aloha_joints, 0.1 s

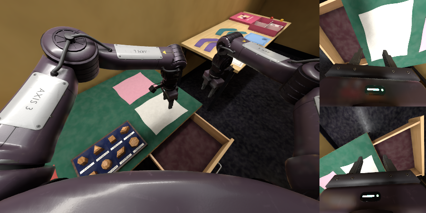R joints 91 35 -98 59 -84 5 3, 605 -287 997, 0 1 -100, -93 -36 0, 60. L joints 103 -3 -115 70 -70 21 96, 519 -45 1000, -1 0 -100, 93 37 -1, 60. Torso joints 808. Base. Head 0 54. Camera 132 -2 1508, 58 0 -82, 0 -100 0
[1.793, -0.050, -2.000, 1.224, -1.226, 0.358, 1.667, 0.54, 1.593, 0.603, -1.711, 1.025, -1.467, 0.087, 0.052, 0.54, 0.808, 0.000, 0.000, 0.000, 0.001, 0.951]

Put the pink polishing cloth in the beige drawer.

[1.796, -0.066, -2.001, 1.209, -1.229, 0.363, 1.659, 0.54, 1.612, 0.573, -1.747, 0.983, -1.462, 0.114, 0.041, 0.54, 0.807, 0.000, 0.000, 0.000, -0.001, 0.950]
